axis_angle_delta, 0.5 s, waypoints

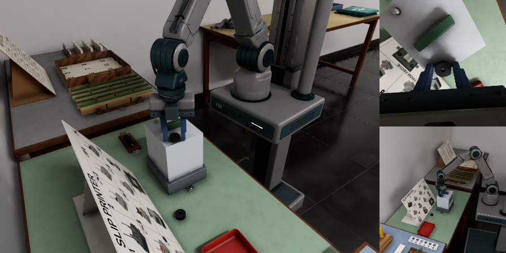R 527 123 193, 0 0 -100, -78 62 0, 37. Base. Camera 853 615 610, -51 -66 -55, -78 62 -2

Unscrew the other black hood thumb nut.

position: 0.0 0.1 0.1; rotation: 0.01 -0.01 -1.00 66.2
base: 0.0 0.0 0.0
